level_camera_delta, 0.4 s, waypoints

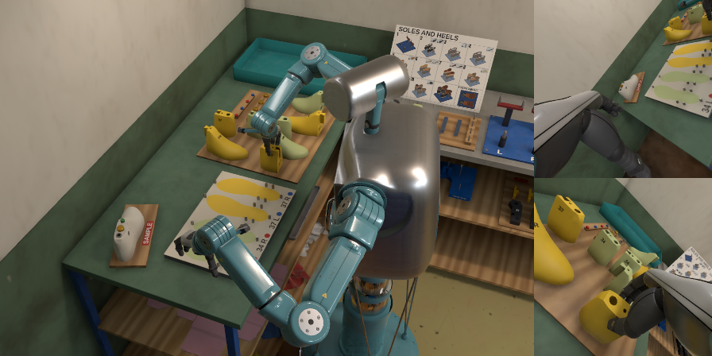R -21 1345 1636, 0 100 -1, 35 1 94, 34, tips 15 23 125, 21 71 125, 4 72 125. L -208 1147 942, 0 100 0, 74 0 -68, 96, tips 15 12 123, 21 -106 124, 4 -106 125. Base. Camera 2246, -2 67 74, 100 3 0

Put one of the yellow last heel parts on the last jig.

R500475500500500500485t504539485i499473491m501486496 L500500500t500500500i500500500m500500500 B500500500
